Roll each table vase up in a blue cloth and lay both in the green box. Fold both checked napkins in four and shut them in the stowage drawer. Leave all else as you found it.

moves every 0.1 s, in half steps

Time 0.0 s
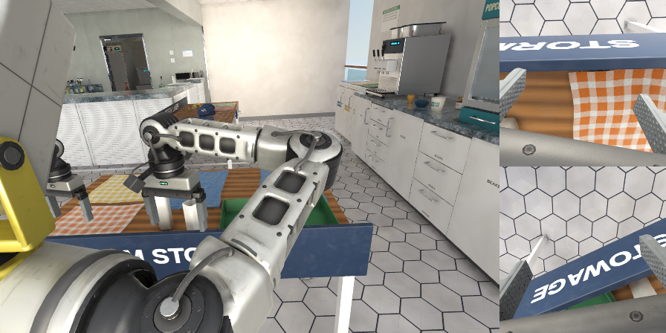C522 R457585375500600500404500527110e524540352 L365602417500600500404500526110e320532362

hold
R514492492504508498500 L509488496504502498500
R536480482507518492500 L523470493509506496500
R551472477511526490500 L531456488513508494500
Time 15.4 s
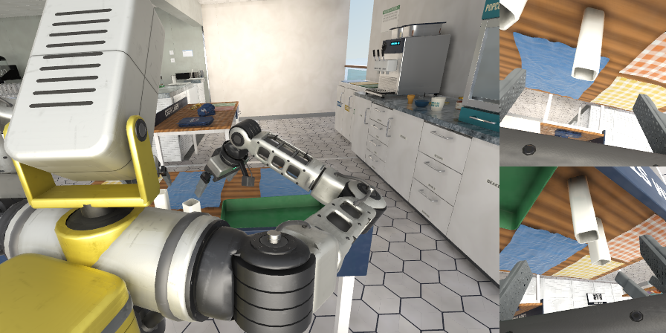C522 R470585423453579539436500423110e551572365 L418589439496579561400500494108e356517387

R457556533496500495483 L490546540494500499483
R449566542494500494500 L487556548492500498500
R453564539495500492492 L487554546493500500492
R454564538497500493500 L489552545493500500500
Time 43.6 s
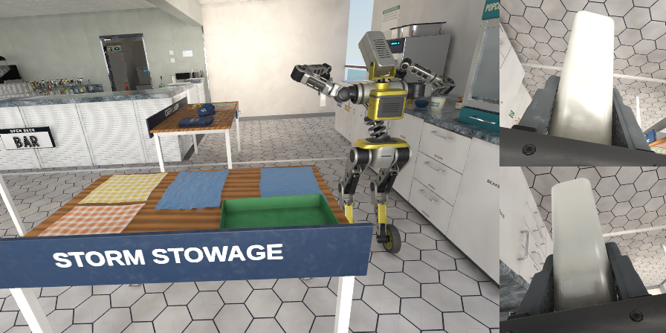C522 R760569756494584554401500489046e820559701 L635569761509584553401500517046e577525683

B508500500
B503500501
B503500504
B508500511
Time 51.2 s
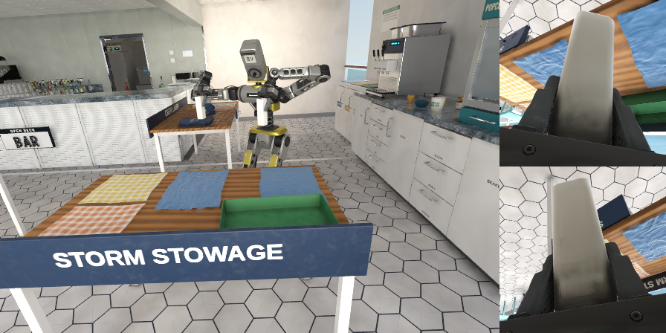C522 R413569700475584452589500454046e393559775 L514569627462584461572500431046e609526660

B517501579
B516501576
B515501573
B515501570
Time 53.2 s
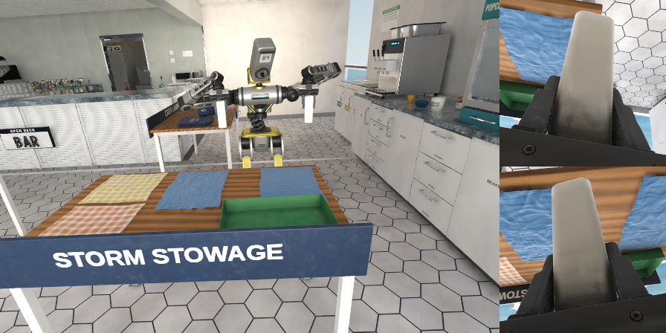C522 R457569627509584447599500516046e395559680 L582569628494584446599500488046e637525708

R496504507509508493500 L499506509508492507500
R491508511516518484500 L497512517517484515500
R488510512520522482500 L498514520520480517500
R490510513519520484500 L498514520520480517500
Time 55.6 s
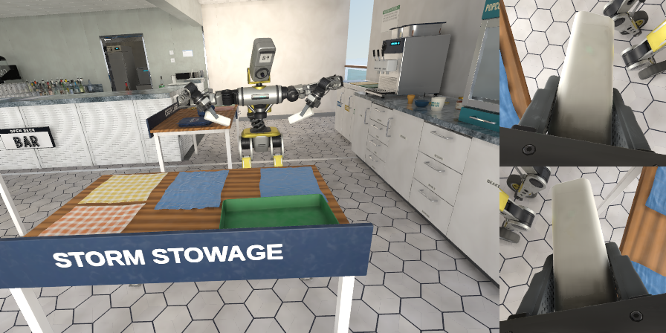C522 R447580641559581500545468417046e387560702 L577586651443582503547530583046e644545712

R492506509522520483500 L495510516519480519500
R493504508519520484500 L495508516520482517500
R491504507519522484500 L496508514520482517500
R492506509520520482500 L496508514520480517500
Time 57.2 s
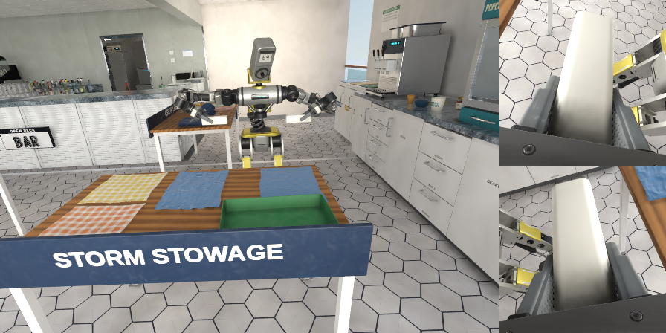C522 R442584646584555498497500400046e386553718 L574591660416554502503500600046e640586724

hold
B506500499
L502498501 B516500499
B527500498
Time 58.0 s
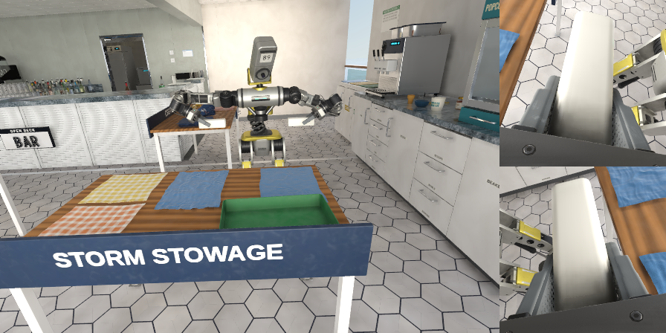C522 R441584621584555497496500400046e386553697 L574591633416554503504500600046e640586699

B563500495
B565499495
B565499495
B563500496
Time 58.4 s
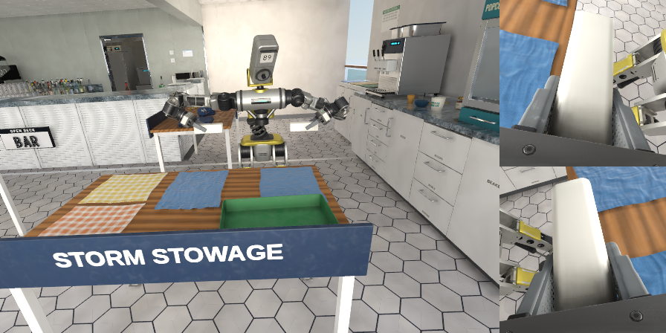C522 R440584596583555496495500400046e385553670 L573591607416554504505500600046e640586669

B558500496
B552500496
B545500496
B536500497
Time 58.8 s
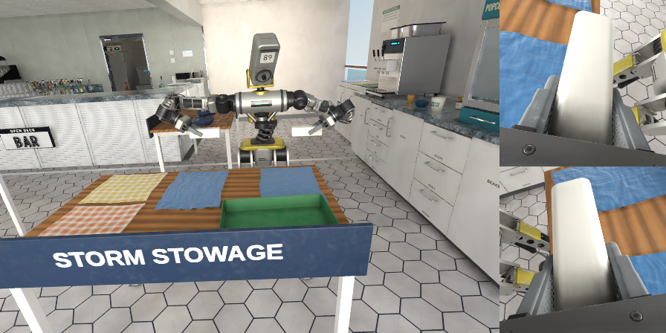C522 R438584571583555495493500400046e385553648 L572591580416554506507500600046e640586643

B526500498
B515500499
hold
hold
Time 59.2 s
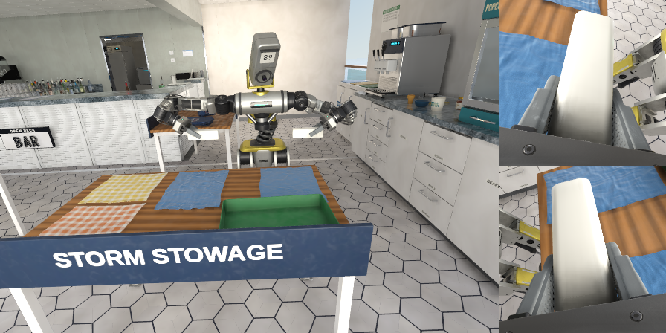C522 R438584566583555494493500400046e385553641 L571591574416554506507500600046e639586635

B500500500
R500506500e500506500 L500506500e500506500
R499520497e500520500 L501520498e500520500
R500534500e500536500 L500534500e500534500
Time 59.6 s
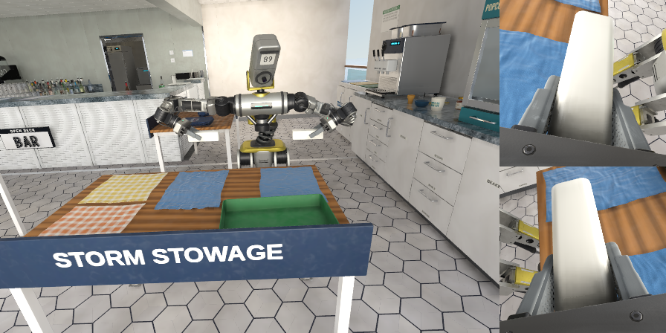C522 R438586566583555494493500400046e385555641 L571594574416554506507500600046e639588635

R499546502e500542500 L500546500e499544502
R500550500e500542500 L500550500e499546502
R500546500e500542500 L500546500e499546502
R500540500e500542500 L500542500e500542500
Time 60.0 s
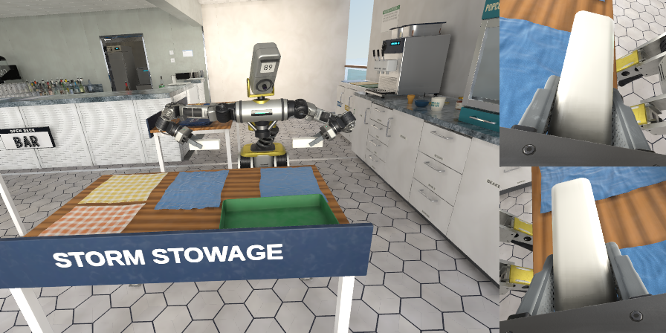C522 R438598566583555494493500400046e385564641 L571606574416554506507500600046e639598636

R500532500e500542500 L500532500e501538498
R500516500e500532500 L502516501e502526497
Le500510496
hold
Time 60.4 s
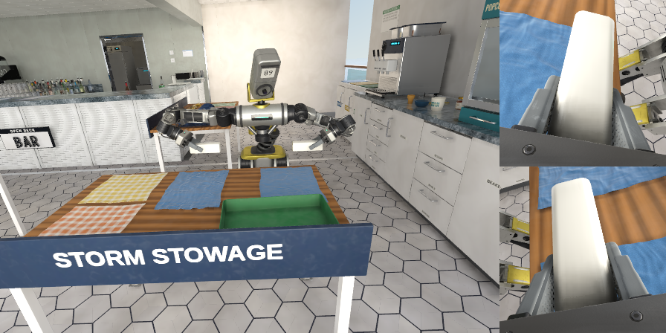C522 R438601566583555494493500400046e385571641 L571609574416554506507500600046e639604635

hold
hold
R493512484 L483506478
R486522468500498500500 L467510454e524434461
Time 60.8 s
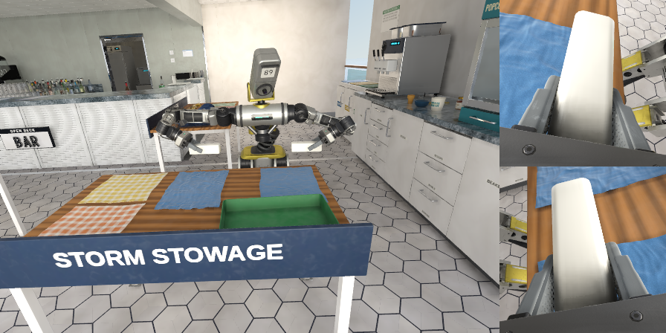C522 R437603564583555494493500400046e385571640 L569610571416554506507500600046e640602633

R485526463501496498500 L465512446500498500500
R488520469 L473512456500496500500e511446458
R489516475 L479510464499494502500e495500462
R490514478 L478506466499496502500e485544463
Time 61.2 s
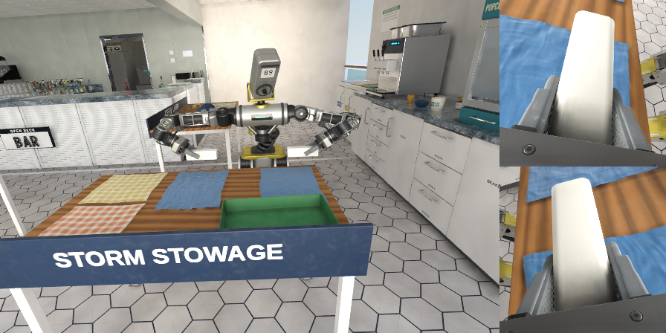C522 R434607558584554496495500400046e385576632 L563612563416554504505500600046e643591624

R490516478500498500500 L478508466e480554460
R489520472 L473510460500498500500e475554452
R482526459498496499500 L461514444500496500500
R477534449 L450518428
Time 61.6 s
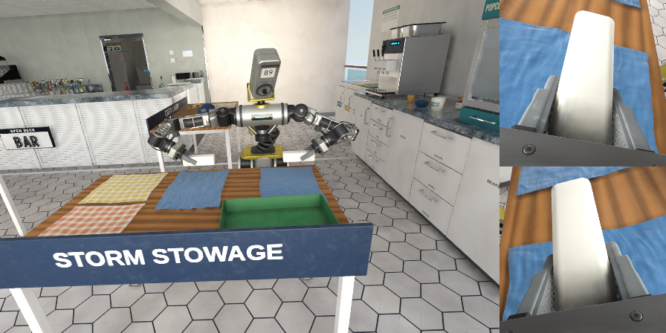C522 R430613549584554498497500400046e386581624 L555615551416555503503500600046e637604612

R476538446500498500500 L446520423500496500500
R480542448500498500500 L453526430
R488552458 L471544448
R493562465 L486562461499498502500
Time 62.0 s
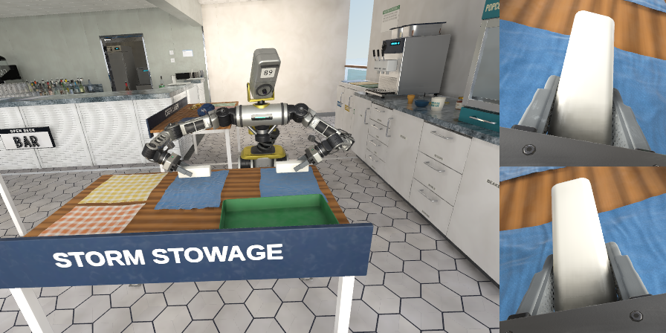C522 R427624539584554499499500400046e389589612 L546624537416555502502500600046e626613598

R493566468500500500500 L492568467
R496556472 L493556473
R499530486 L497528486
L499506497
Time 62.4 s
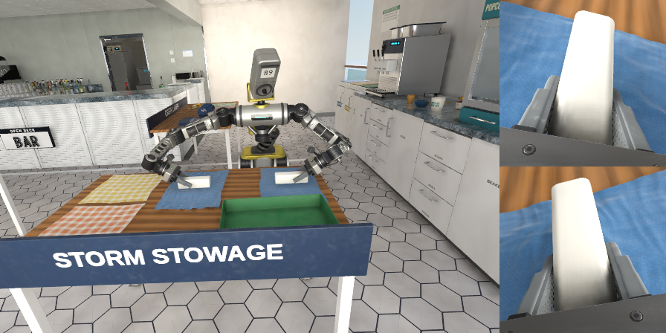C522 R426633534584554499499500400046e393594605 L545633533416555501501500600046e621617596

hold
hold
R497506501 L502506501
R496514502 L502512501
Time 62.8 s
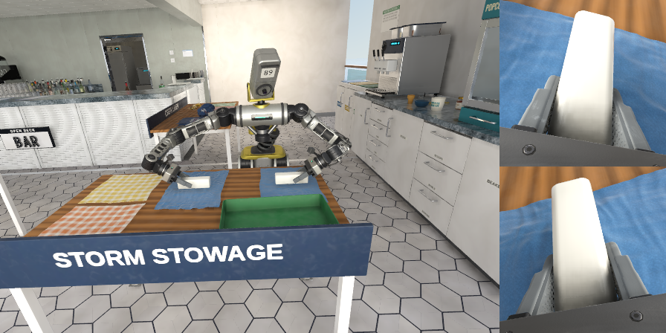C522 R425634534584555499499500400046e393594605 L545634533416555501501500600046e621617597

R497518501 L500518500
R497518501 L500518500
R496516502 L500518500
R498514503 L500516500
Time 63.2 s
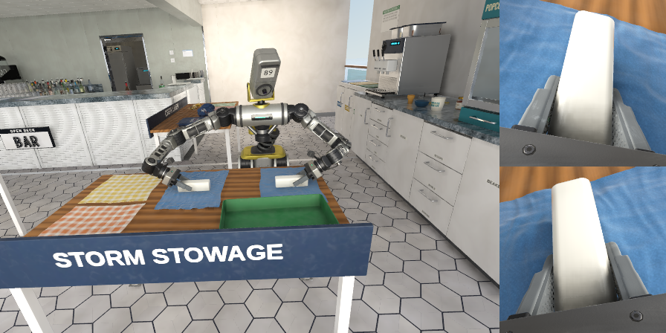C522 R425638535584555499499500400046e394596605 L545638533416555501501500600046e621619597

R499510502
hold
L500498500
hold
R500498500500500500532 L500500500500500500532
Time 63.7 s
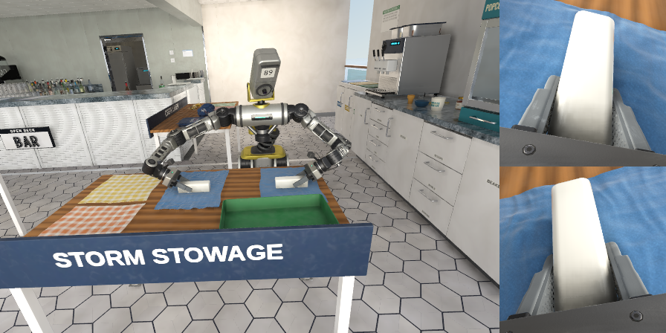C522 R425640535584555499499500400046e394596605 L545639533416555501501500600046e620619598

hold
hold
hold
hold
hold
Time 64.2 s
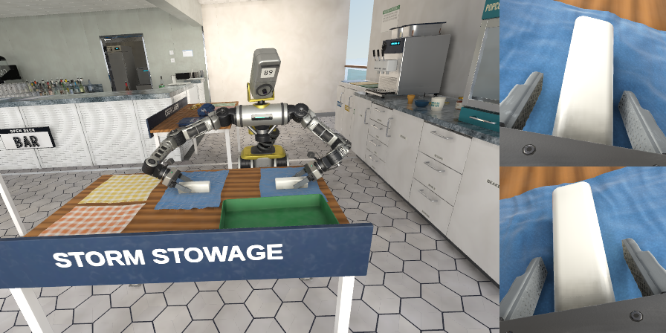C522 R425639535584555499499500400078e394596605 L545639533416555501501500600078e620619597

R496462500 L506462501
R491424499 L513422501
R488408500 L518408501
R494416499499498502497e493470500 L517416499498502499497
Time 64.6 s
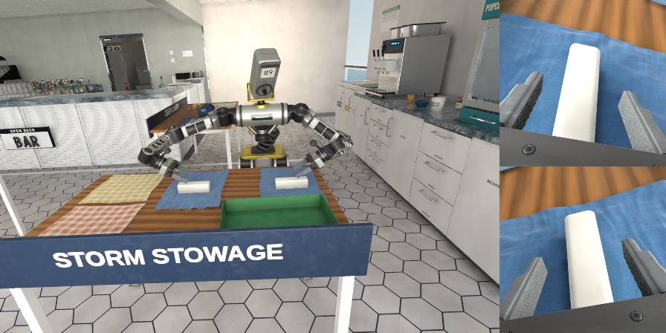C522 R423626535584555499499500400078e392592606 L547626533416555501501500600078e623614596

R522448494493490508500e499480490 L516448493492510493500
R551484489486480512500e507492481 L513484489487520487500
R563502484484476516500 L513502487484524484500
R563502484484478516495 L513502487484522484495
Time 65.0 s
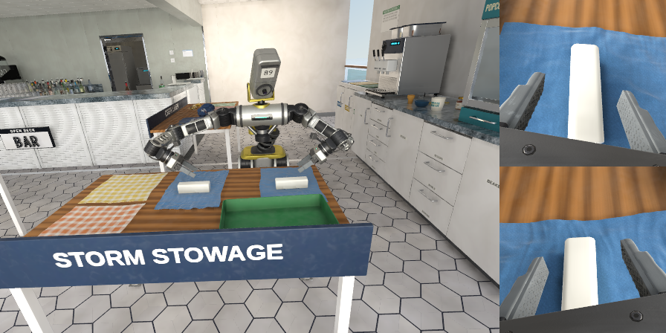C522 R434620532577563505514491401070e394589602 L551619530423563506516510598070e621610590

R564500487484478516500 L513500487484522484500
R563500484483476518497 L514500485482524483497
R563500484483476518500 L514502485482524483500
R563500484484478516500 L514502485484522484497
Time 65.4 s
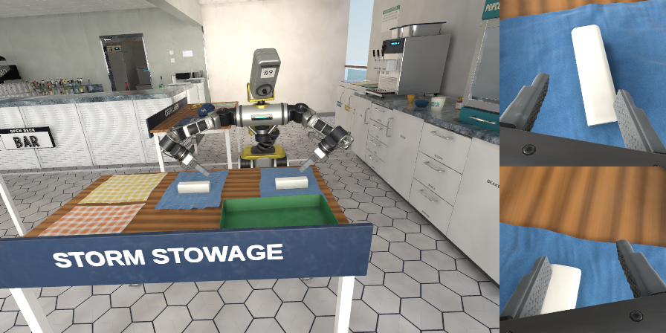C522 R448620529567574509533481407067e398589595 L554619527433573511535519592064e618606584

R561502483484478516500 L514500485484522484500
R562500481484476516495 L514500485482524483500
R563500484484476516500 L515500483482524483500
R563500484483478518497e533486461 L515500483482522483495
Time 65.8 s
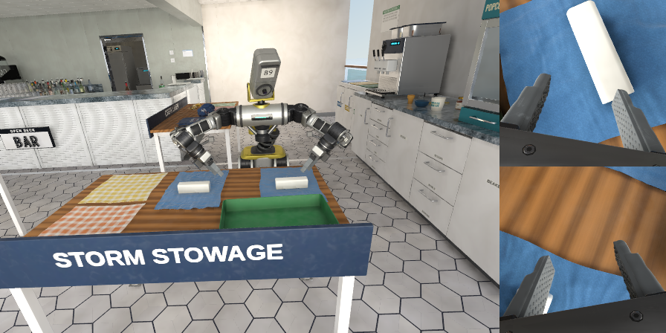C522 R462620525555583510552476418059e404589586 L557619524445583511553524581059e615602579

R561500483483478518500 L514500485482522483500
R561498483484478516497 L515500486483522485497
R561500483484478516500 L515500483484522484500
R561498480483476518500 L513500482482524483497
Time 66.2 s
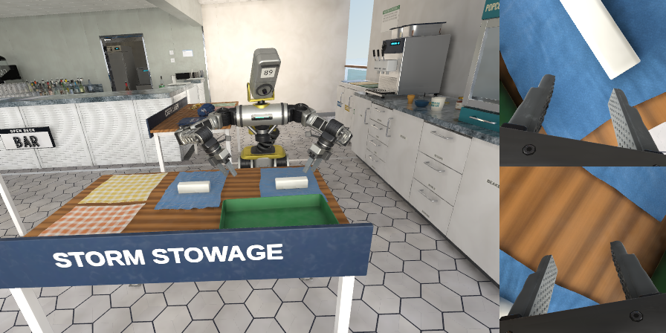C522 R474620521544589508566474430056e413586577 L560620521456589509567526569056e613598576

R561500480483476518500 L513498482482524483500e499474490
R562500481484478516495 L516498481484522484500e504468493
R562498481484478516500 L517498482484522484500e501476494
R562498481484478516497 L515498483482522483495e499484495
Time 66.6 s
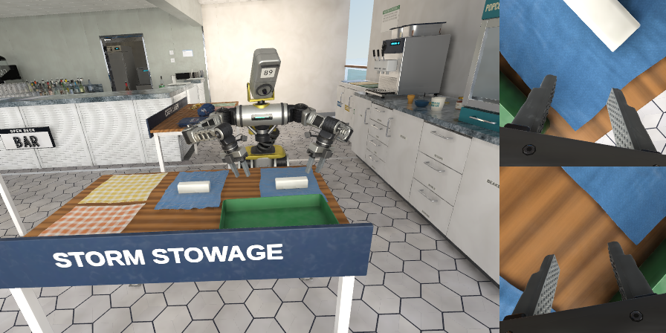C522 R489619516529596502582476449048e425583569 L564619516471596503583524550048e613592573

R561498480483478518500 L513498482482522483500
R562498479481476516497 L514498480481524484497
R563498480482476515500 L514498480483524485500
R561500480484478516500 L514500480484522484500
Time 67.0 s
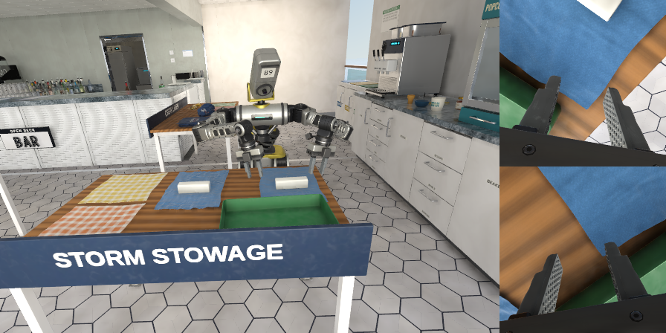C522 R501619512518598495592481465045e439579563 L566619512481598495592519533045e612590573

R549512473483478518500 L510514476482522483500
R537528469483478518500 L504528470482524483500
R534534467484476516500 L502534466484524484500
R534532467484476516500 L503534467484522484500
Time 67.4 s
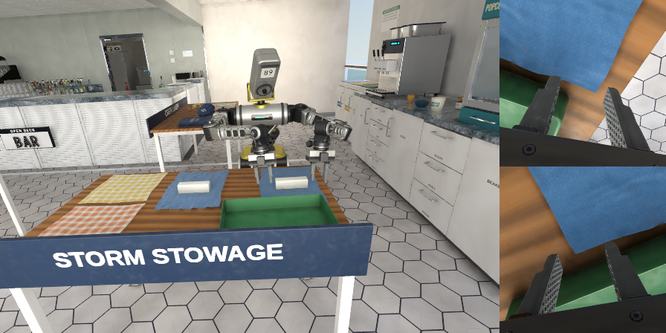C522 R512625505506598483599492486045e452578561 L568625505494598483599508512045e611590572

R534532467484478516500 L503532467482522483500
R533530468484480516500 L502530469483522485500
R521518480489486510500 L502518480489512491500
R506506494 L501506494
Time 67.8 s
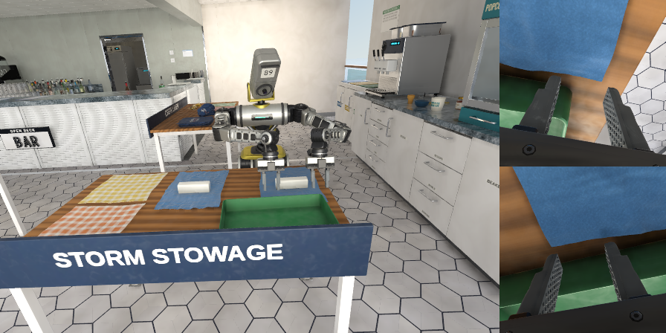C522 R517630499499597475600501499045e463579561 L568630500500597474600500499045e610592571

R498500499498500499500 L500500500500500500500
L500500500
L500498500500500500500
R500504500 L498502499
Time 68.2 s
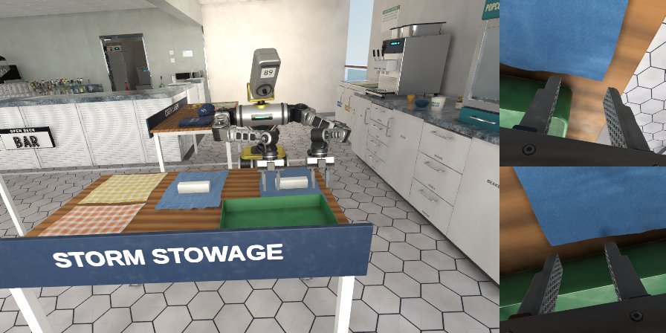C522 R517630499500597474600500499045e463580561 L568630500500597474600500499045e610592571

R498520496e503502499 L497520493
R497540493 L494540487
R496548491 L490550485
R495546490 L490546485
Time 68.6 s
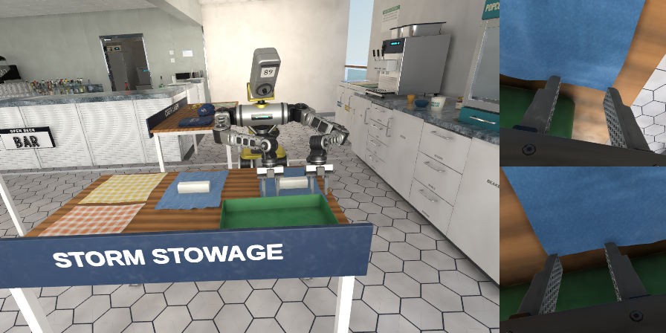C522 R516638498500597474600500499045e463582561 L567638497500597474600500499045e607595571

R497532493 L495532490
R499520497 L497520498
R500514500 L500512500
R500512500 L502512501
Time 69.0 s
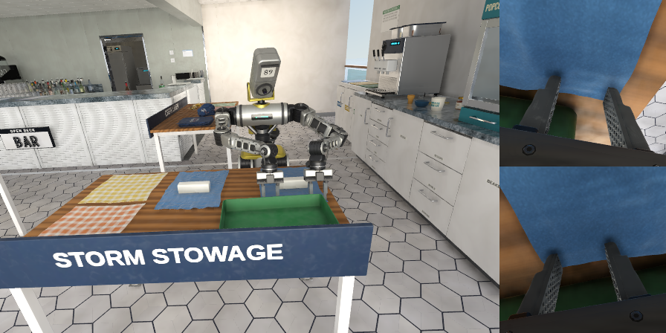C522 R516643497500597474600500499045e464585561 L566643496500597474600500499045e606597570

hold
R502502501
L500500500
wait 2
L500502500
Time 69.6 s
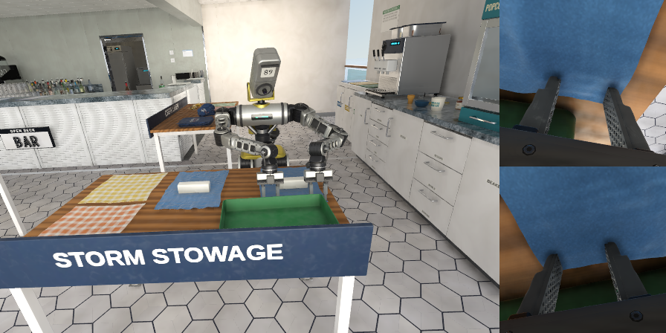C522 R516644497500597474600500499045e464586562 L566643496500597474600500499045e606597571

R500502500500500500493 L498502499500500500493
R503502499 L496502500
R504502500500500500494 L496500500
R506500501 L495500501500500500493
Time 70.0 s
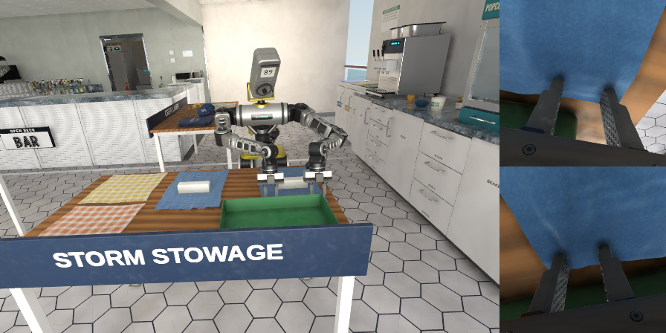C522 R516644497500597474600500499031e465586562 L566644496500597474600500499038e605598570

R507500500500500500493 L493500500
R507500500 L493500500500500500493
R505500499500500500493 L494500499
R505500499 L493500500500500500493
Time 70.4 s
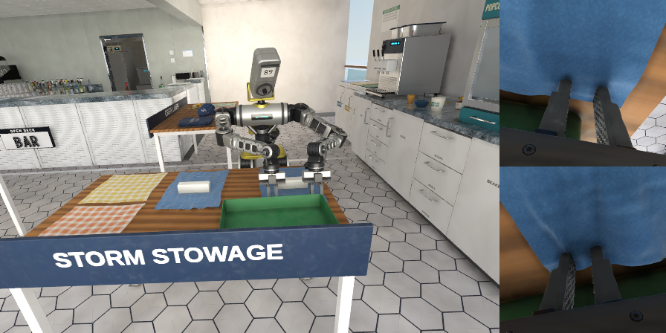C522 R518644497500597474600500499017e467586562 L564644496500597474600500499024e605598570

R507500500500500500493 L493500500
R506500501 L493500500500500500493
R506502501500500500496 L496500500
R504502500 L496500500500500500496
